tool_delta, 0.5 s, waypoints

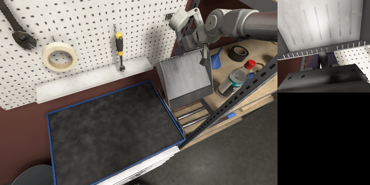R 206 413 501, -21 86 46, -91 0 -41, 26. Camera 1766, 4 83 56, 100 -5 0

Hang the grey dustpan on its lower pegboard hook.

R462499558500431500474
